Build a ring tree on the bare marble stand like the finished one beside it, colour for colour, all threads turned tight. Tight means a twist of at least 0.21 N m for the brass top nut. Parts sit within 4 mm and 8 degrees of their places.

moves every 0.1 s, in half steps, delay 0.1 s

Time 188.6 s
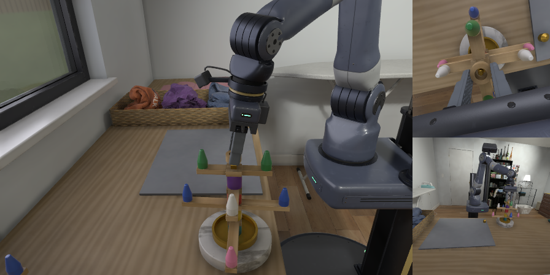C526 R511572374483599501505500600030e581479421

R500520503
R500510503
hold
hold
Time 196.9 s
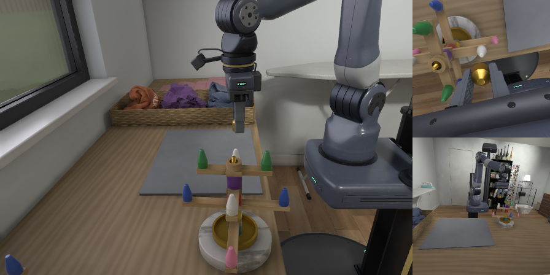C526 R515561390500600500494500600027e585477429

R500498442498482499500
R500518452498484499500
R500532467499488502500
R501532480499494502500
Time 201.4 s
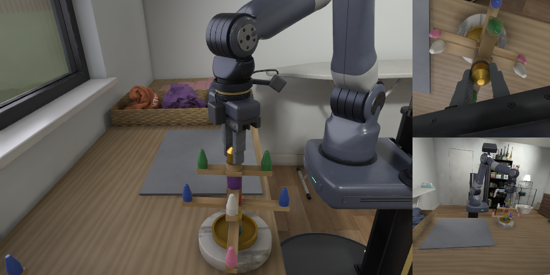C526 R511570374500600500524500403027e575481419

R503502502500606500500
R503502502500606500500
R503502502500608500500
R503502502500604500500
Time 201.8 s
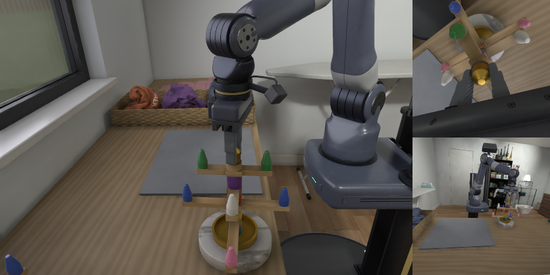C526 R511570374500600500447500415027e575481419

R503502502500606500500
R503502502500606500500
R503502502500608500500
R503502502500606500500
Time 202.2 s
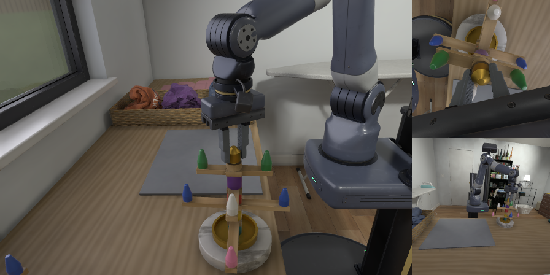C526 R511571374500600500401500488027e575481419

R503502502500606500500
R503502502500606500500
R503502502500598500500
R503502502500562500500
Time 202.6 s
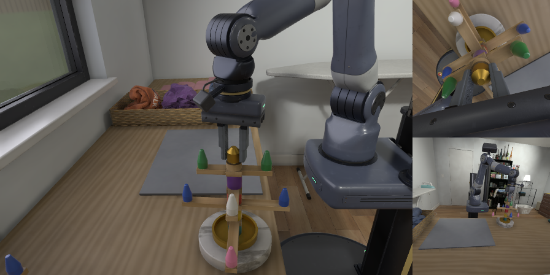C526 R511571374500600500415500553027e575481419

hold
hold
hold
R502498501500500500500
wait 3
R502500501500454500510
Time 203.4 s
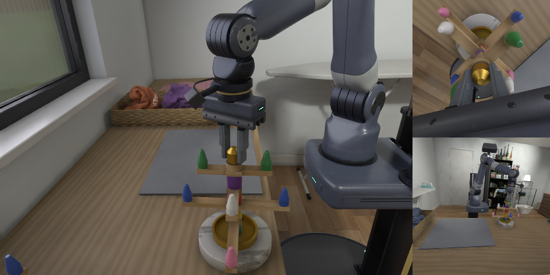C526 R511571374500600500421500561027e575481419

R502500501500408500508
R500500503500394500500
R502500504500394500500
R502500504500394500500
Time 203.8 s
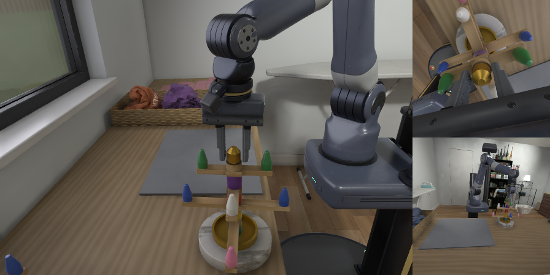C526 R511571374500600500400500493035e575481419

R502498501499390502500
R502498501499390502500
R500498503500394500500
R500498503500394500500
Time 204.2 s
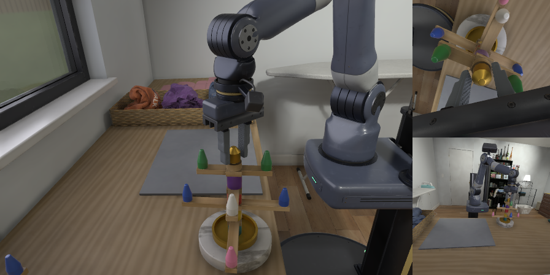C526 R511571374499600500437499422035e575481420

R500498503500392500500
R502498501500390500500
R502498501500392500500
R500498503500394500500
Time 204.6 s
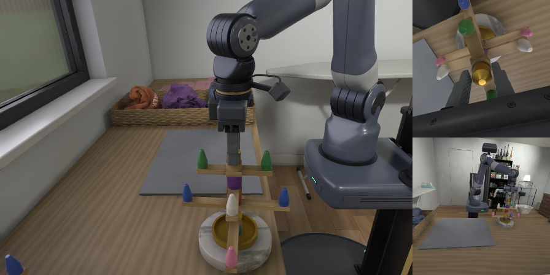C526 R511571374500600499513499401035e575481420

R500498503500392500500
R502500501502392501500
R502498501502392501500
R502498501500392500500
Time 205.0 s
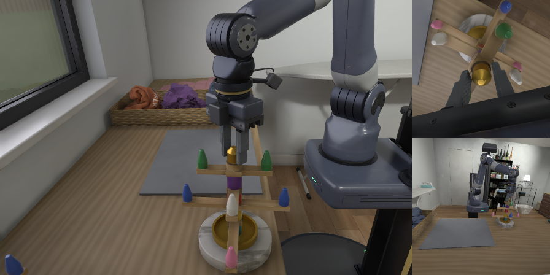C526 R511571374500600500575500433035e575481419

R500498503500392500500
R500498503500390500500
R500498503500392500500
R502498501500392500500
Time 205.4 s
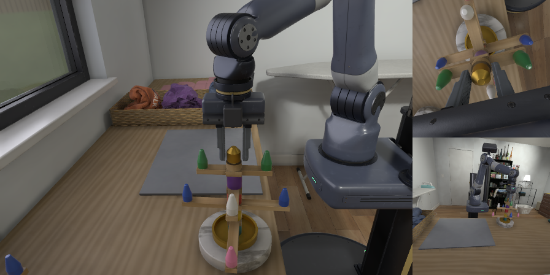C526 R511570374500600500600500508035e575481420

R502498501500392500500
R502498501500392500500
R500498503500390500500
R500498503500392500500
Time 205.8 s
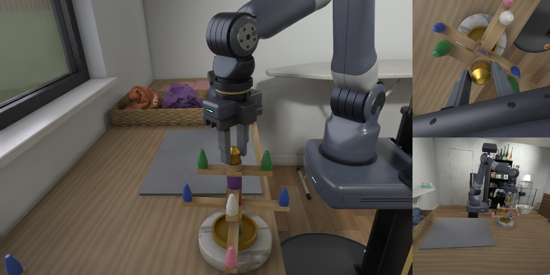C526 R511570374500600500554500584035e575481419

R500498503499392502500
R502500501499392502500
R502498501500408500487
R502498501500480500500
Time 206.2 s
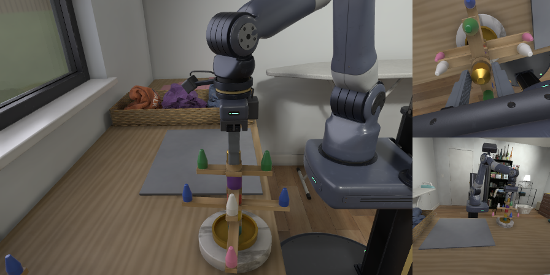C526 R511570374500600500488500599035e575481420

R500500503500564500500
R500500503500602500500
R500500503500606500500
R500500503500610500491
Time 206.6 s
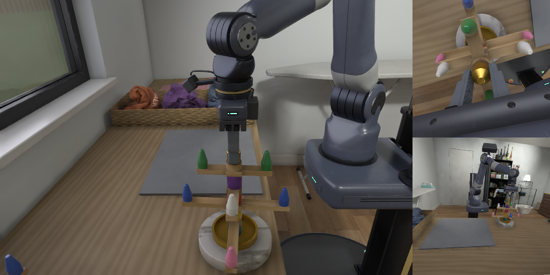C526 R511570374500600500531500595027e575481420

R500500503500608500500
R500500503500608500500
R500500503500610500500
R500500503500608500500
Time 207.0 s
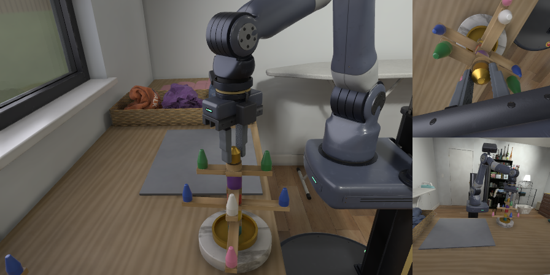C526 R511570374500600500590500543027e575481419

R500500503500608500500
R500500503500608500500
R500500503499608502500
R500500503499608502500
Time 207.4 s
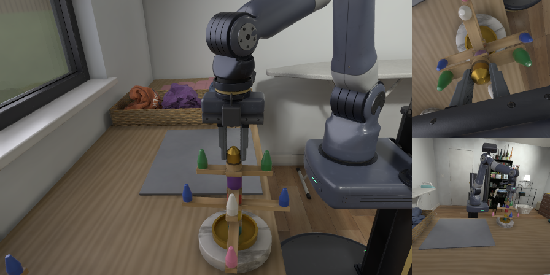C526 R511570374500600500589500455027e575481419

R500500503500608500500
R500500503500608500500
R500500503500610500500
R500500503500608500500
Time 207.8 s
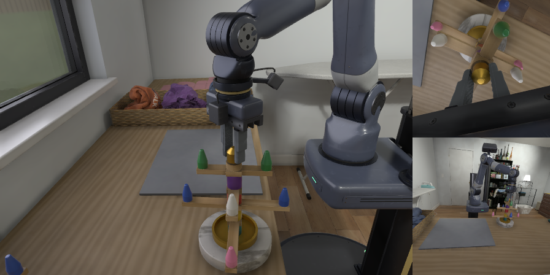C526 R511570374500600500538500408027e575481419

R500500503499608502500
R500500503500606500500
R502500501500608500500
R502500501499610502500
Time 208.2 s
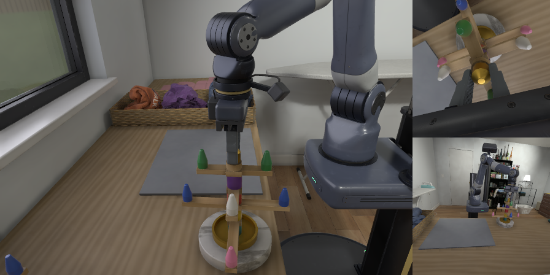C526 R511570374500600500459500409027e575481419

R500500503500608500500
R500500503500606500500
R500500503499606502500
R500500503499608502500
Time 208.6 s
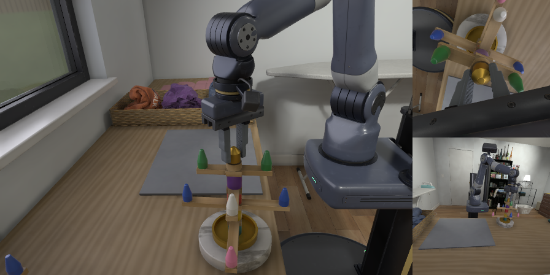C526 R511570374500600500406500466027e575481419

R500500503499610502500
R500500503499610502500
R500500503499600502500
R500500503500562500500
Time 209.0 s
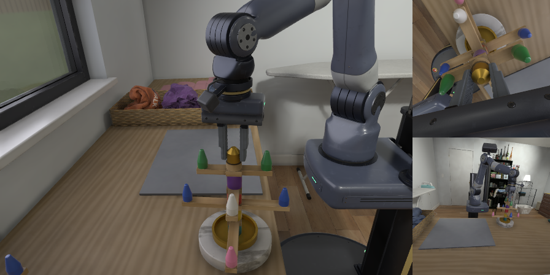C526 R511570374500600500411500545027e575481419

hold
hold
R500500503500500500500
R500500503500492500510
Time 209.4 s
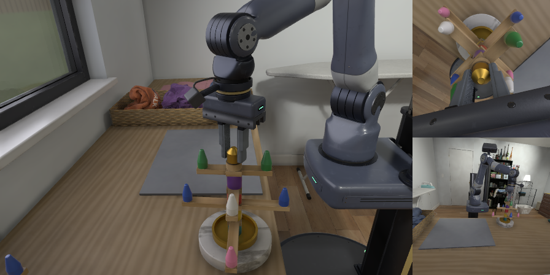C526 R511570374500600500420500561027e575481419

R500500503500454500508
R502498501500416500500
R502498501500396500500
R502498501499392502500
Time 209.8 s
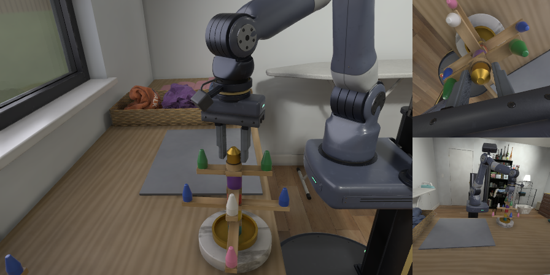C526 R511570374500600500402500522035e575481419

R502498501499394502500
R502498501500392500500
R500500503500392500500
R500500503500392500500
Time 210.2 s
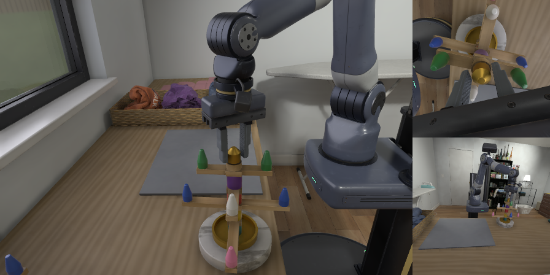C526 R511570374500600500417500445035e575481420

R500498503500392500500
R502498501500392500500
R502498501500392500500
R502500501500394500500
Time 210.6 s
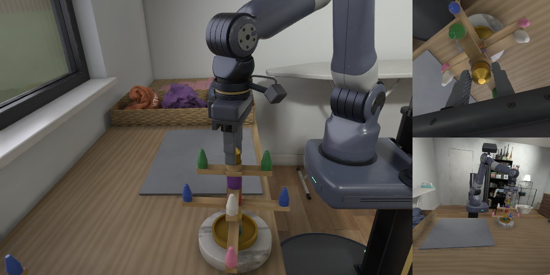C526 R511570374500600500493500400035e575481420

R500500503500392500500
R500498503500392500500
R502498501500392500500
R502498501500392500500
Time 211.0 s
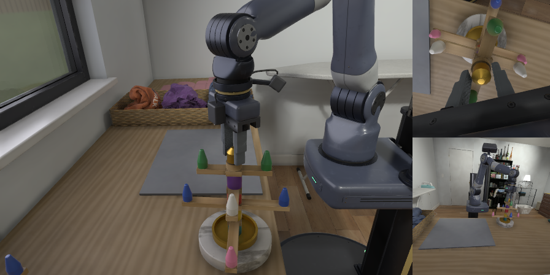C526 R511570374500600500559500420035e575481419

R500500503499392502500
R500500503499392502500
R503498502502392501500
R502498501502392501500
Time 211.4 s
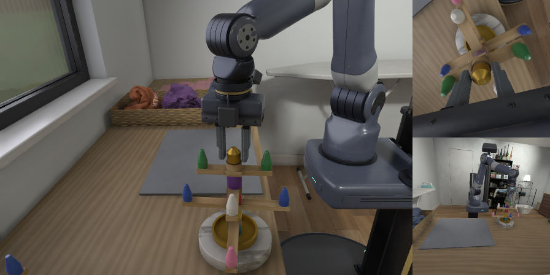C526 R511570374500600500600500498035e575481420

R502498501500392500500
R500498503500394500500
R500498503500392500500
R500500503500392500500
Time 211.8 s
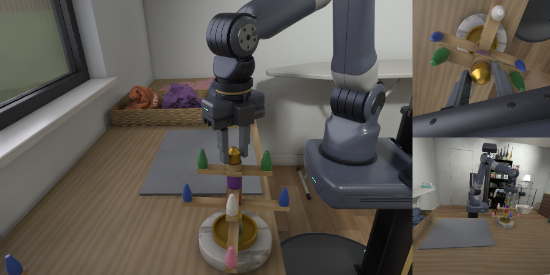C526 R511570374500600500577500564035e575481419

R502500501500392500500
R502498501500392500500
R502498501500394500500
R500500503500406500487
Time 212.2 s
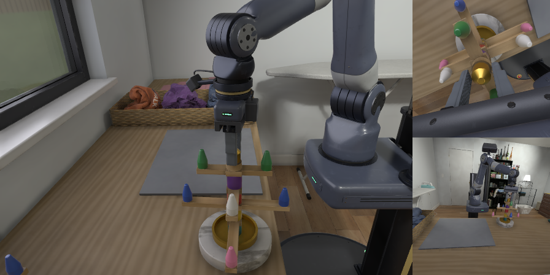C526 R511570374500600500507500600035e575481419

R500500503499482502500
R500498503499562502500
R503498502500600500500
R502498501498608499500
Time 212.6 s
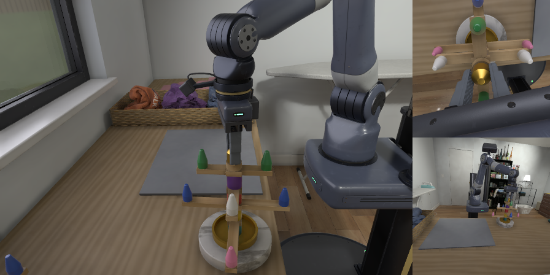C526 R511571374499600500511500599027e575481419

R502498501498608499491
R502498501500608500500
R502498501500608500500
R502498501500608500500
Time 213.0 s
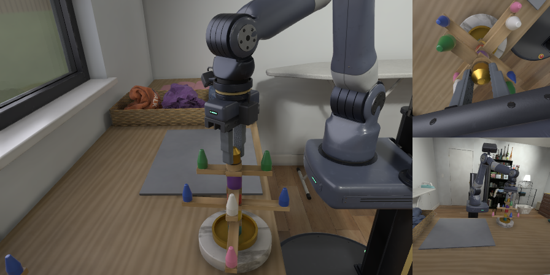C526 R511571374500600500580500560027e575481419

R502498501500608500500
R502498501498608499500
R502498501498608499500
R502498501500608500500
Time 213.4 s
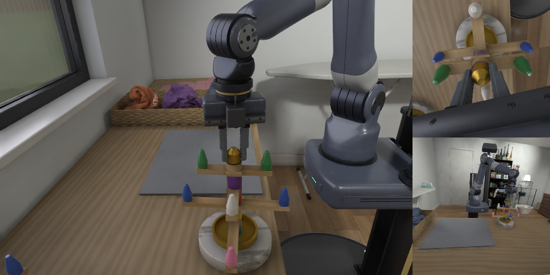C526 R511571374500600500599500483027e575481419

R502498501500608500500
R502498501500610500500
R502498501500608500500
R502498501500606500500
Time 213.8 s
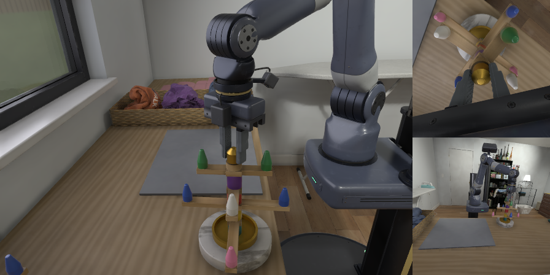C526 R511571374500600500556500417027e575481419

R502498501500608500500
R500498503500608500500
R500498503499608502500
R500498503499608502500
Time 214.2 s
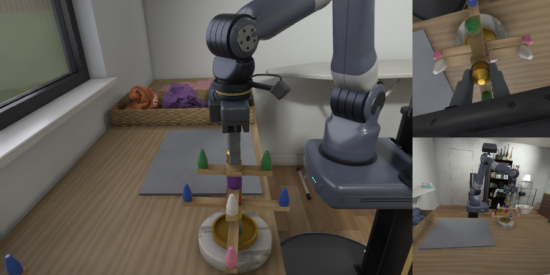C526 R511571374500600500478500402027e575481419

R500498503500606500500
R500498503498608499500
R500498503499610502500
R500498503499608502500
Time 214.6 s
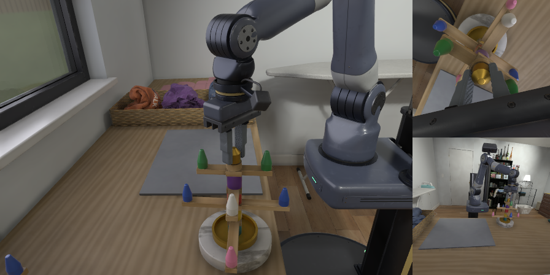C526 R511571374500600500414500448027e575481419

R500498503500608500500
R500498503500610500500
R500498503500608500500
R500498503500600500500
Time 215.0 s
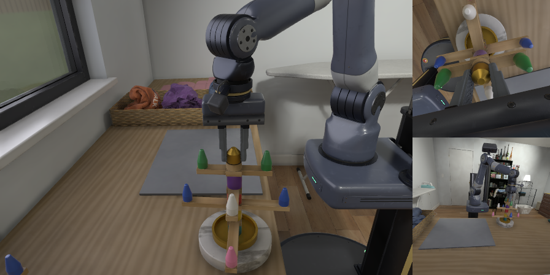C526 R511571374500600500407500536027e575481419

R500498503500564500500
R502498501500522500500
hold
hold
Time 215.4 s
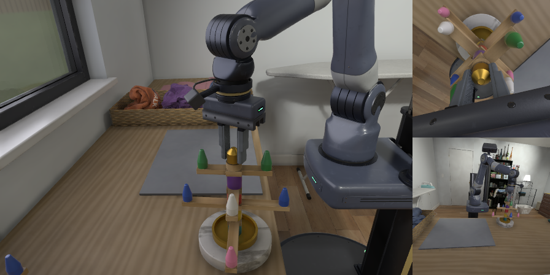C526 R511571374500600500421500561027e575481419

R502498504500456500510
R502498504499410502508
R502498501499394502500
R502498501500394500500
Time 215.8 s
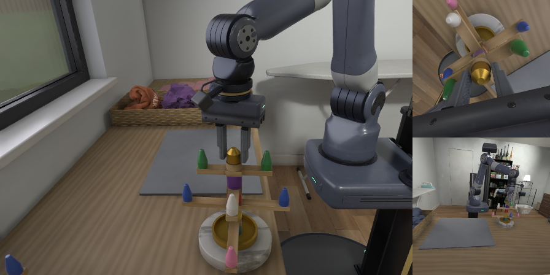C526 R511571374500600499403500523035e575481420

R502500501500392500500
R500500503500390500500
R500498503500392500500
R500498503500394500500
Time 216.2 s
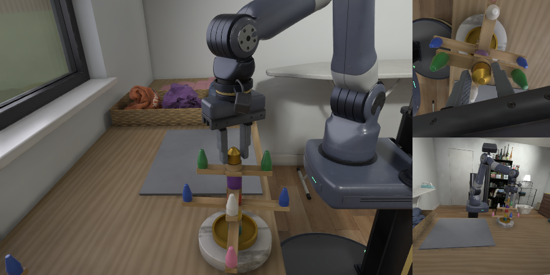C526 R511571374500600499417500444035e575481419

R502498501500394500500
R502498501500392500500
R502498501500390500500
R500500503500394500500
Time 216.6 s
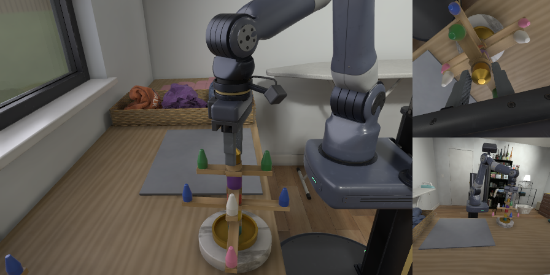C526 R511571374500600500483500401035e575481419

R500500503500394500500
R500498503500392500500
R502498501500392500500
R502498501500392500500
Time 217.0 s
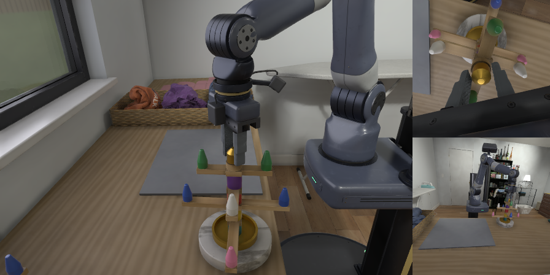C526 R511571374500600500560500420035e575481419

R502498501500394500500
R500498503499392502500
R502500504499392502500
R502500504500392500500
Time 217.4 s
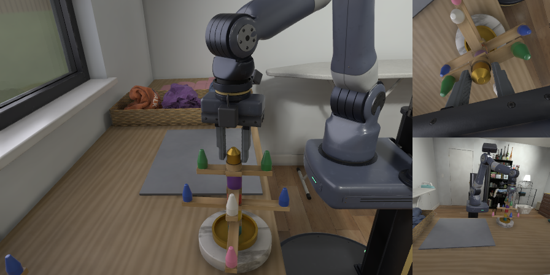C526 R511571374500600500600500498035e575481420

R502498501500392500500
R500498500500394500500
R502498501500394500500
R500500503500392500500
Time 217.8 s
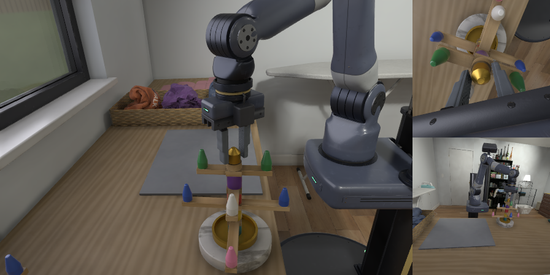C526 R511571374500600500577500564035e575481419

R500498503499392502500
R500498503499392502500
R502498501500392500500
R502500501500408500487
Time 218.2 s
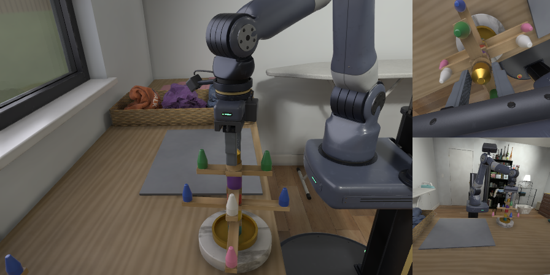C526 R511571374500600500506500600035e575481419

R502500501500482500500
R502498504500562500500
R500498503500602500500
R500498503500608500500
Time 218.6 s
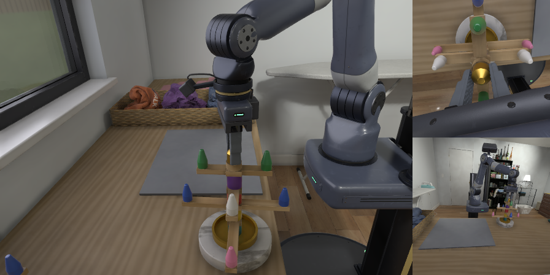C526 R511571374500600500521500598027e575481419

R500498503500608500491
R500498503500608500500
R500498503500610500500
R500498503500608500500
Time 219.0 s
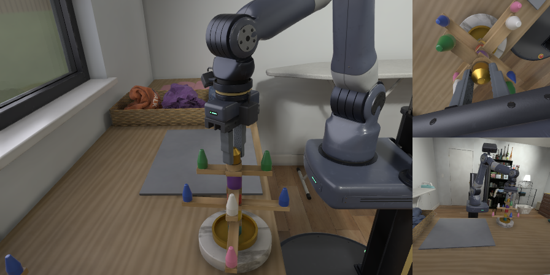C526 R511571374500600500580500560027e575481419

R500498503500606500500
R500498503500608500500
R500498503500608500500
R502498504500608500500
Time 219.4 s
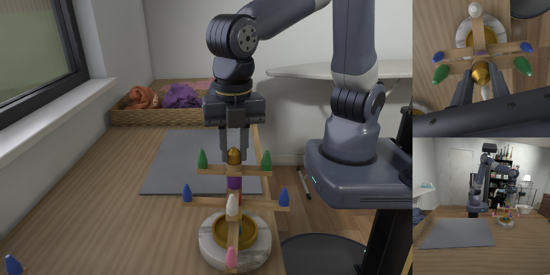C526 R511571374500600500597500474027e575481419

R502498504500610500500
R502498504500608500500
R503498502500606500500
R503498502500608500500
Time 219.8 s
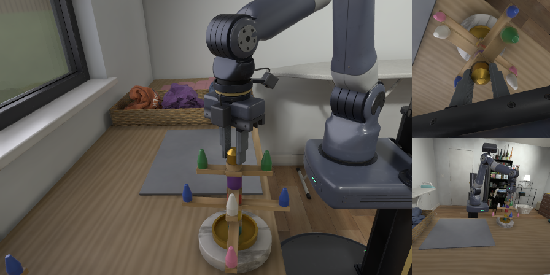C526 R511571374500600500556500417027e575481419

R503498502500608500500
R502498501500608500500
R502498501500606500500
R502498501500608500500
